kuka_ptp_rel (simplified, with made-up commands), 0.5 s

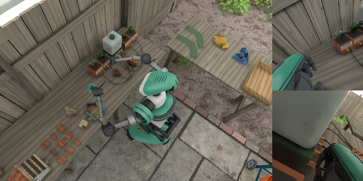R joints 118 10 -114 57 -106 100 -44, 692 -165 33, 20 -7 -98, 1 -100 8, 0, tips 14 38 106, 19 54 109, 6 45 63, -10 43 56, -22 42 51. L joints 109 67 -43 102 89 -101 38, 507 301 307, -1 -23 -97, -100 0 1, 17, tips 17 -25 106, 17 -70 108, 6 -43 74, -10 -40 66, -22 -39 60. Torso joints 122. Base. Camera -59 664 1678, 20 -37 -91, -79 -61 8

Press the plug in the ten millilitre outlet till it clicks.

R: PTP_REL {A1 2.70, A2 5.23, A3 0.54, A4 11.37, A5 0.53, A6 2.00, A7 4.94}
R: GRIP(15.1)
R: SET_thumb({thumb_x -2.2, thumb_y -27.5, thumb_z 8.3})
R: SET_index({index_x -5.4, index_y 31.2, index_z 8.4})
R: SET_middle({middle_x 0.0, middle_y -2.1, middle_z 10.1})
R: SET_ring({ring_x 0.2, ring_y -2.2, ring_z 5.8})
R: SET_little({little_x 0.0, little_y -2.3, little_z 7.3})
L: PTP_REL {A1 0.23, A2 0.34, A3 0.30, A4 0.72, A5 0.35, A6 -0.27, A7 0.45}
SET_base({forward 1.3, left 0.1, turn_left 0.11})
